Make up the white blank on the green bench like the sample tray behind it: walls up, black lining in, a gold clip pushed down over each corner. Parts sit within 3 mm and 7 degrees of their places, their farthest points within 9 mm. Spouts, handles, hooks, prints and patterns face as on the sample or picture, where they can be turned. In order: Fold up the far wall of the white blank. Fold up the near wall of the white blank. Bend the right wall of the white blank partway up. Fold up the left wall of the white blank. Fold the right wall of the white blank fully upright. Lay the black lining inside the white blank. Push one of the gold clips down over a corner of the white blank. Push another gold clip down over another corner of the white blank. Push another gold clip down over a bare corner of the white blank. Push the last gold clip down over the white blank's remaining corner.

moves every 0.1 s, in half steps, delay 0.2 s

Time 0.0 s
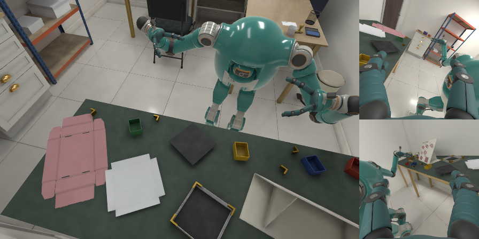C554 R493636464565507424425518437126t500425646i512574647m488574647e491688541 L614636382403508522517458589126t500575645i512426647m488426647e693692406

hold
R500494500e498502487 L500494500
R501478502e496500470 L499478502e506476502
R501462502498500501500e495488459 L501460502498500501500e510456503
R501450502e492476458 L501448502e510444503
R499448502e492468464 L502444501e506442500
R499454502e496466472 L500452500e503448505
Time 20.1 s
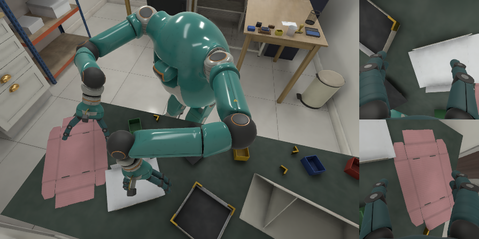C554 R416656347477584451407467486126t500425646i512574647m488574647e396628443 L477663301515597483402517508126t500575645i512426647m488426647e543602318

R418478559510486515500e469486562 L470488524492530519500
R415480560512488516500 L467488526493530517500
R415484560511488518500 L463490527491530516500
R415484560511486518500 L460490528490532514500
R415484560514486517500 L460490530490532512500
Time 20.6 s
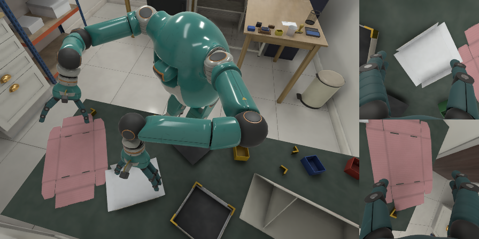C554 R392651363472585455415456471126t500425646i512574647m488574647e388623460 L468660307491596475407501536126t500575645i512426647m488426647e547600318

R415484560514486517500 L457490531491532510500
R418484557513484514500 L455492533489534507500
R434486545510486509500 L452492534490534505500
R455490533508490507500 L450494535491534503500
R478496517 L448496535491536502500
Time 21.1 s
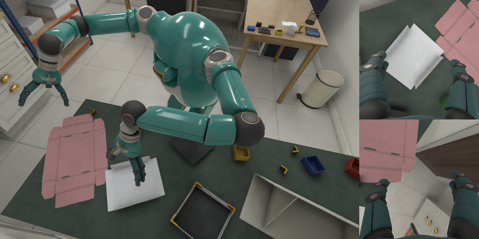C554 R368646378465585460428448454126t500425646i512574647m488574647e384617475 L455657315474592471423498563126t500575645i512426647m488426647e543601318

L448496535492536500500
R501500498 L447496537490534497500
R501500498 L447498537491534495500
L447500537493534494500
L447502537493536494500
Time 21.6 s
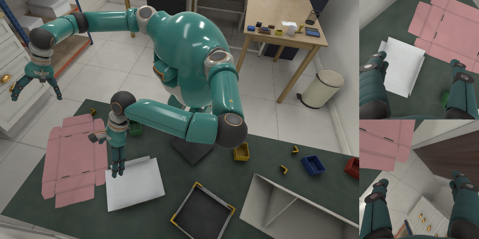C554 R364645381464585462430448450126t500425646i512574647m488574647e384616477 L440656325465590473448505585126t500575645i512426647m488426647e530603318

L448502535491536495500
L450502535491534495500
L450504535491534495500
L451506533491534495500
L453506532488534497500
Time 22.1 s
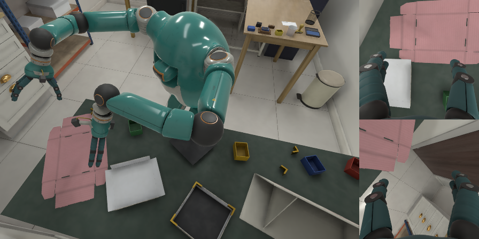C554 R364645381464585462430448450126t500425646i512574647m488574647e384616477 L426656335462590479480514597126t500575645i512426647m488426647e516604321

L455506531488534499500e459496517
L457508531487534500500
L458508529487532500500
L460508528486532504500
L465510525484530506500
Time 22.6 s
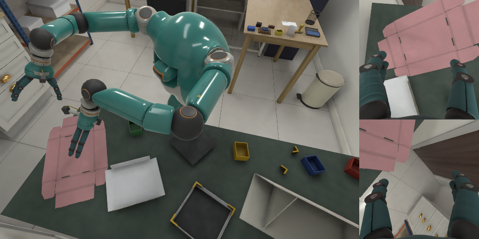C554 R364645381464585462430448450126t500425646i512574647m488574647e383616476 L413658344458589482512525596126t500575645i512426647m488426647e505605326

L473510519486524504500
L482506511493516504500
L492504506497508503500
hold
hold
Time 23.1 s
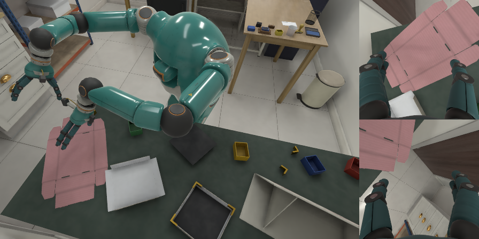C554 R364645381464585462430448450126t500425646i512574647m488574647e383616476 L405660349451586483532536588126t500575645i512426647m488426647e501606328

hold
hold
hold
R499498502
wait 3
B500500502
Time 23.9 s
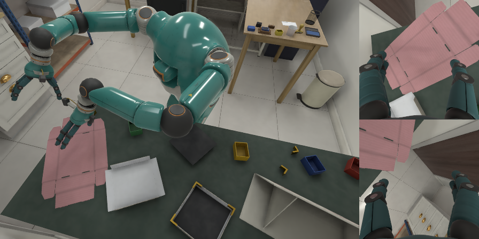C554 R364645381464585462430448450126t500425646i512574647m488574647e383616477 L405660349451585483532536588126t500575645i512426647m488426647e501606328

B500498509
B501495519
B502493530
R500502500 B503491539
B504488547
B504486554
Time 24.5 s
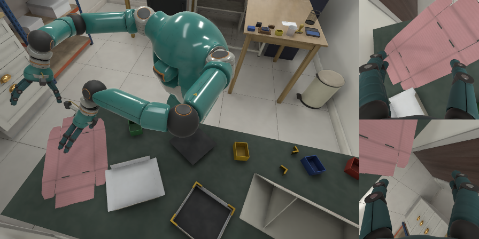C554 R367645372467585459434448446126t500425646i512574647m488574647e379616467 L411660343452585479526536590126t500575645i512426647m488426647e509606328

B505485562
B506484567
B506483572
B506482575
B506482578
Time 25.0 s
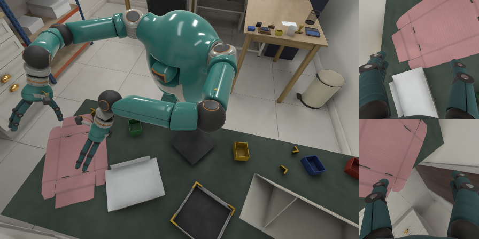C554 R382645344477585453448448432126t500425646i512574647m488574647e372616437 L431660326458585469504536593126t500575645i512426647m488426647e532606335

B507481579
B507481578
B507482576
B506483573
B505483569
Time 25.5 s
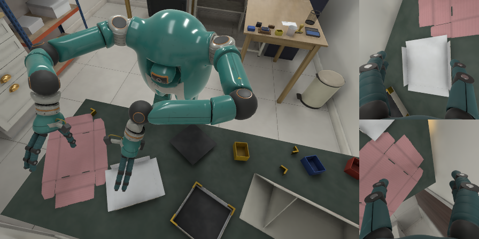C554 R411645314492585448471448420126t500425646i512574647m488574647e373616400 L463660311469585458477536590126t500575645i512426647m488426647e556606349

B505484564
B505486557
B504488550
B503491542
B502493532
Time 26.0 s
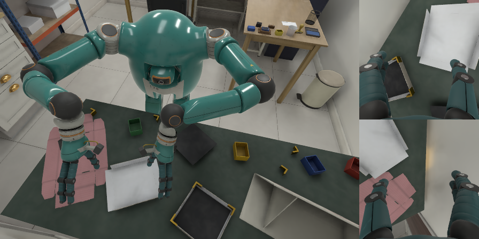C554 R439645297505585448491448415126t500425646i512574647m488574647e382616372 L491660306481585452455536582126t500575645i512426647m488426647e571606366

B502494522
B501496513
hold
hold
hold
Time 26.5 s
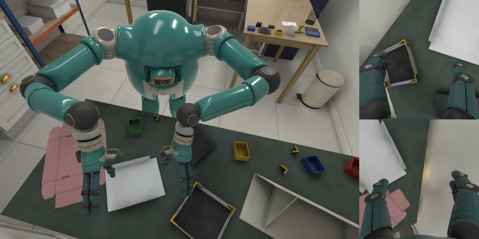C554 R452645292510585449499448414126t500425646i512574647m488574647e386616364 L502660306485586450448536577126t500575645i512426647m488426647e575606372

hold
hold
R485514495504496495500 L480508496501498498500
R472530490508494488500 L458518494501494496500
R453550484511492483500 L434532489500492494500
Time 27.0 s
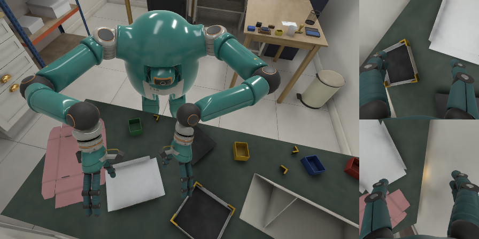C554 R452645292511585449500448414126t500425646i512574647m488574647e385617364 L501661306486586450447536577126t500575645i512426647m488426647e574607371

R444562479512488481500 L427538487500492494500
R444570479510488480500 L438534490500494494500
R451570483510490482500 L461524492499496496500
R462558489508492486500 L482514497
R478540491505494491500
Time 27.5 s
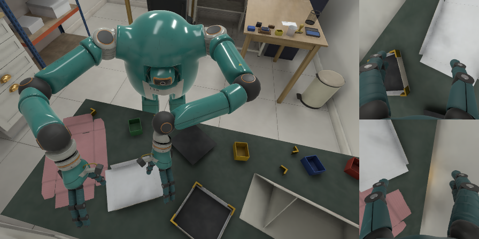C554 R439661287529587460500458409126t500425646i512574647m488574647e377626370 L485669303494586450445538574126t500575645i512426647m488426647e555611365

R491522495
hold
R499500502500500500500
hold
hold
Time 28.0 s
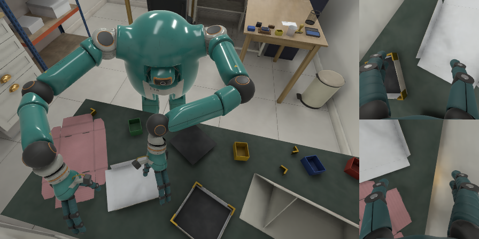C554 R435669286535586464501462408126t500425646i512574647m488574647e376629371 L484670303494586450445539574126t500575645i512426647m488426647e554611365

hold
hold
L499500498
hold
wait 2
R499520502 L492516493500504500500
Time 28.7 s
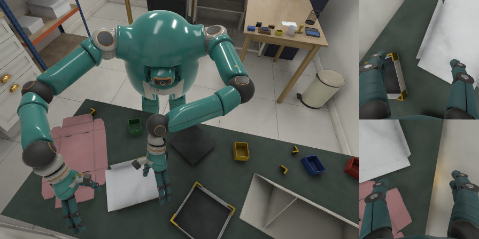C554 R435669286536586465501462408126t500425646i512574647m488574647e376629371 L484670303494586450444539574126t500575645i512426647m488426647e554611365

R497536503 L486532485500508500500
R499538502 L489536488
R504524501 L495526496
R510516503 L500522500
R513508504 L500520500
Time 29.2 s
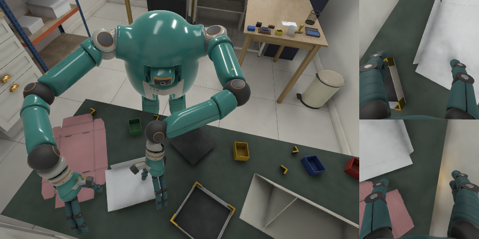C554 R435676287536586465501462408126t500425646i512574647m488574647e375632372 L482677300492586450447539576126t500575645i512426647m488426647e551615365

R513504504
R510500501500502500500 L500518500
R510494501 L500518500499500498500
R512488501
R515482500t500498499
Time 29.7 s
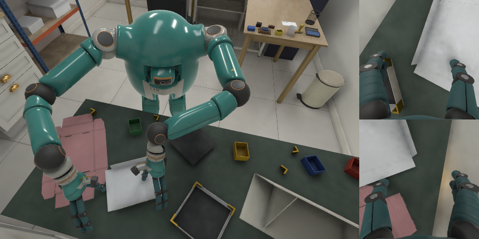C554 R437677288535587464502462408126t500426646i512574647m488574647e376632372 L482678301490587452447537577126t500574646i512426647m488426647e552616365

R516482501
R522484504
R524486505
R526494505
R524500505
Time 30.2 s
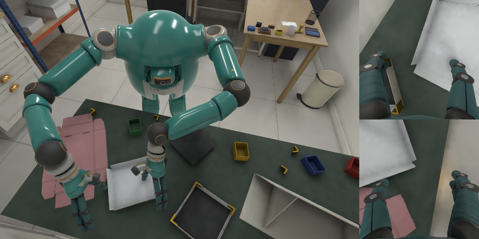C554 R440672289535587465502462408126t500426646i512574647m488574647e377630371 L482678301490587452447536577126t500574646i512426647m488426647e552616365

R512498501 Lt500502499
hold
Rt500501500
hold
hold
Lt500502500
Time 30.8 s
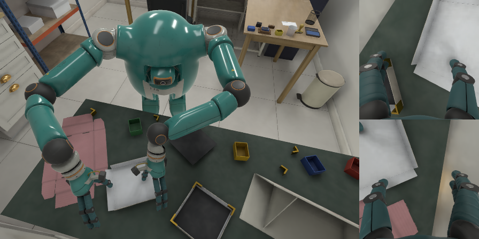C554 R443672290535586464501461408126t500425645i512574647m488574647e377631371 L482678301490587452447536577126t500575646i512426647m488426647e552616365

R499502498
hold
R499502498 Lt500503499
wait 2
R508504500 Lt500503498
R516508503 L499516502
R520514504
R519516506
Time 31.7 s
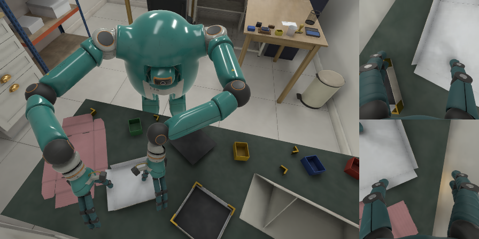C554 R445673290535586464501461408126t500425645i512574647m488574647e378631370 L482678300490587452447536576126t500575646i512426647m488426647e552616365

R519514506
R517508505
R519504506
R522502504 L501514502
R522502504 L505500504
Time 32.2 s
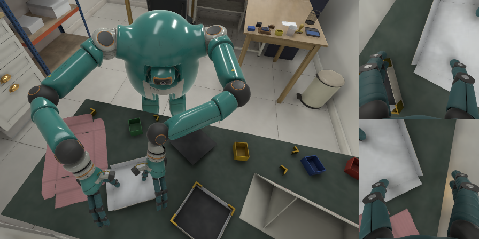C554 R450675292535586464500461408126t500425645i512574647m488574647e380633369 L482678300490587452447536576126t500575645i512426647m488426647e552616365

R516502503 L515486505
R499502498500504500500 L536478511
R484506491500508500500 L556478516t500499501
R483514493 L565490519t500498501
R493518496 L566498517
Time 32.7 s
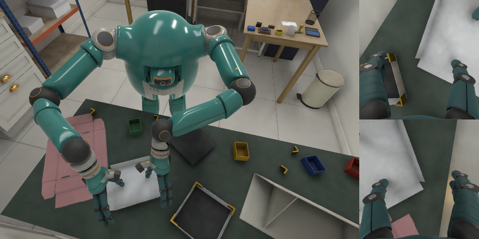C554 R452676292534586463498461408126t500425645i512574647m488574647e381633369 L489674303491586450447538576126t500577645i512426647m488426647e560613366

R498514499 L552500513
Rt500500501 L535498508
L515504505
L504514501
L499520498
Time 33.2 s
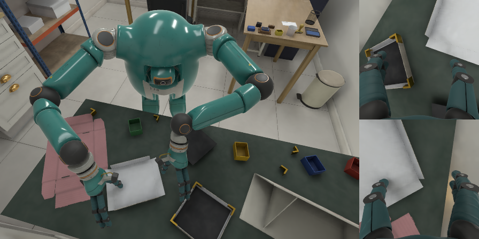C554 R451677291535586464497462407126t500426646i512574647m488574647e381634369 L501673307491586450447539576126t500575645i512426647m488426647e572612370

L497522497
L492516498
L487508496
Rt500498499 L485502494
L487500494
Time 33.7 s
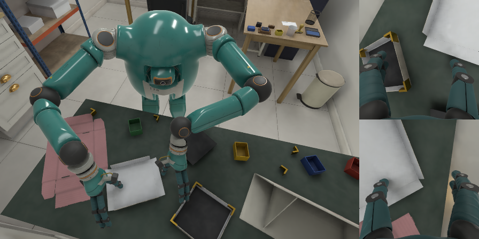C554 R451677291535587464497463407126t500426646i512574647m488574647e381634369 L500677306492586450447538576126t500575645i512426647m488426647e570615369

L487496496
Rt500498499 L487490496
L488484497
L487482496
Rt500501500 L483482495
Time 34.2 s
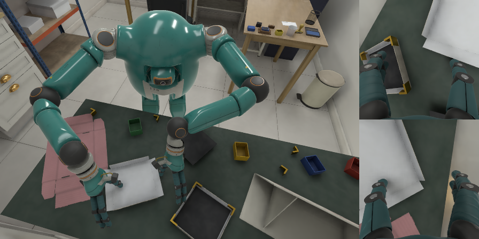C554 R451677291534587464497463407126t500423645i512574647m488574647e381634369 L498676305492587451448539576126t500575646i512426647m488426647e568614368

L479486494
L477492493
Rt500502501 L479498494
L487500496
hold
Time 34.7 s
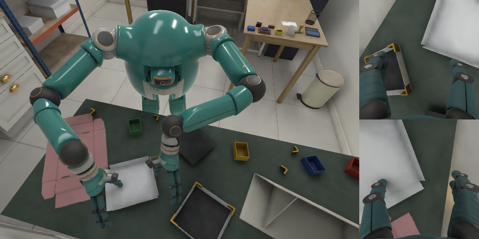C554 R451677291534587464497463407126t500423645i512574647m488574647e381634369 L493673304492586450448538576126t500575646i512426647m488426647e563613367

R501512498t500502501 Lt500501500
Rt500503501
L499502498
L487506494t500501499
L476510491
Rt500504502 L474514490500500500500
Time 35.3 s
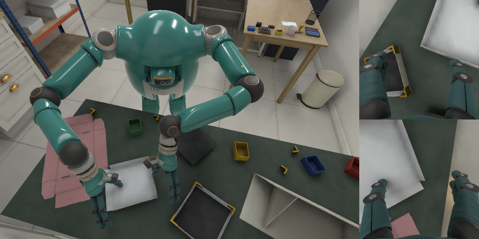C554 R451677291534587464497463407126t500424645i512574647m488574647e381634369 L492673304492586450447539576126t500575646i512426647m488426647e562613366

L477516493
L481514494
Rt500505502 L481510492
L479506492
R501510498 L477504493
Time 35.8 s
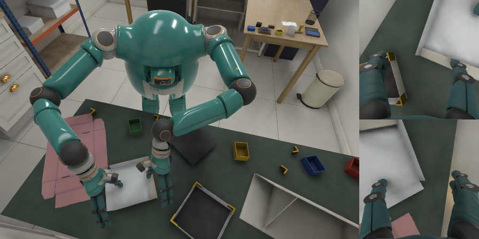C554 R451677291534587465497463407126t500424645i512574647m488574647e381633369 L486676302491587451447538576126t500576645i512426647m488426647e555615365

R497498497 L479502494
R487484494t500505502 L485500495
R468476488496498499500t500502501 L501502504500496500500
R450480487498496499500t500498499 L516506515500492500500
R440492484498496499500t500497499 L517514513500494500500
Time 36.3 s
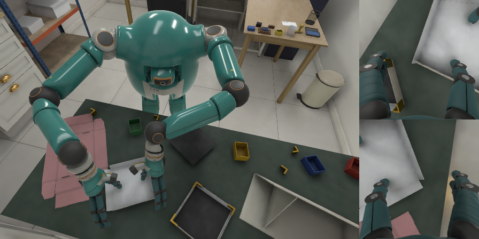C554 R449675290534587464498462407126t500428647i512574647m488574647e379632369 L481677301492586451447538576126t500576645i512426647m488426647e551616365

R441500482t500497499 L507518504
R452502486500498500500 Lt500500501
R467500490
R485504494 L502516501
R495512496
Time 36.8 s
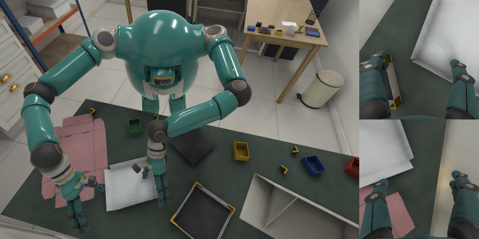C554 R435673286536586464500461408126t500425646i512574647m488574647e376630372 L483677303492587451444537574126t500575646i512426647m488426647e553616365

R501520498 L502516501t500500499
R504522501
R508516502 Lt500501499
R514508502
R516504503
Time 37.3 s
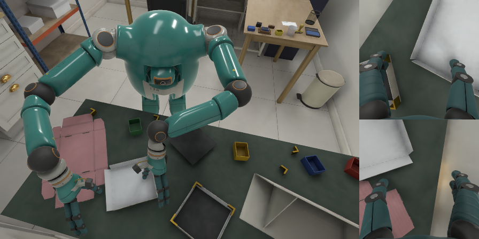C554 R434677286536586464500462408126t500425646i512574647m488574647e376632372 L483678303492587451444536574126t500574646i512426647m488426647e553616365

R514502502
R510498501
R506492502
R508486502
R510484501 Lt500501500
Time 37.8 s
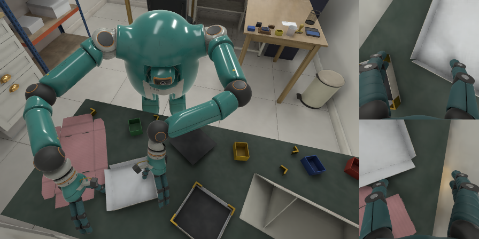C554 R437677287536586464500462408126t500425646i512574647m488574647e376632372 L483678303492587451444536574126t500575645i512426647m488426647e553616365

R512484501
R516486503
R520492504 Lt500501499
R521498506t500500499
R513500504 Lt500502499
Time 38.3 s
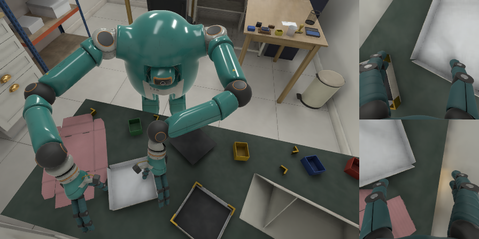C554 R440673288535586464500461408126t500425646i512574647m488574647e377631371 L483678303492587451444536574126t500575646i512426647m488426647e553616365

hold
hold
Lt500501500
Rt500499500
hold
hold
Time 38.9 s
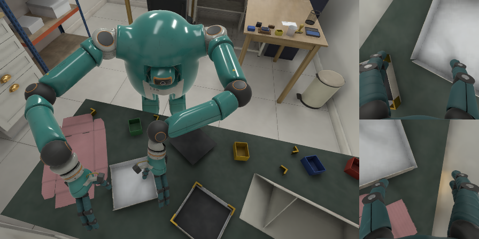C554 R442673289536586464500461408126t500425645i512574647m488574647e377631371 L483678303492587451444536574126t500575645i512426647m488426647e553616365

R502502501t500499500
hold
hold
R501502498
hold
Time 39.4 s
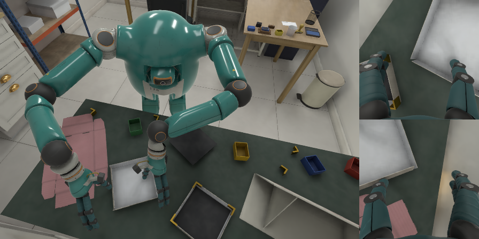C554 R443673289536586464500461408126t500425645i512574647m488574647e377631371 L483678303492587451444536574126t500575646i512426647m488426647e553616365

R504504499t500499500
R512508503
R519512506
R522516504
R520514504
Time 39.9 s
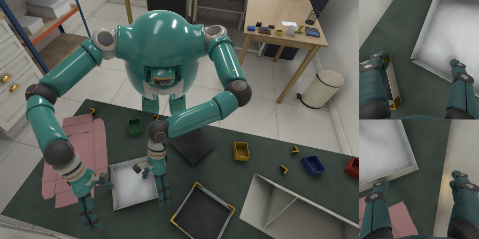C554 R445674290536586464500462408126t500425646i512574647m488574647e378632370 L483678303492587451444536574126t500575646i512426647m488426647e553616365

R518510503
R520508504
R521504506
R521504506 L502508501
R520502504 L502494501t500502500
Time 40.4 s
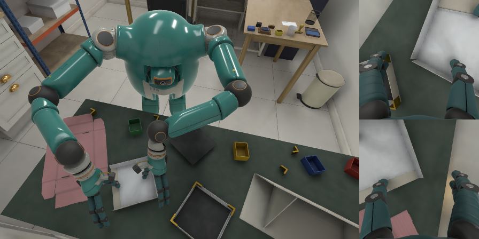C554 R451676291536586464500462408126t500424646i512574647m488574647e380633369 L483678303492587451444536574126t500575646i512426647m488426647e553616365

R514494502t500501500 L502472501
R508484502 L500450500t500500499
R501472502 L500454500t500498500
R500464500 L499480502
R498470499
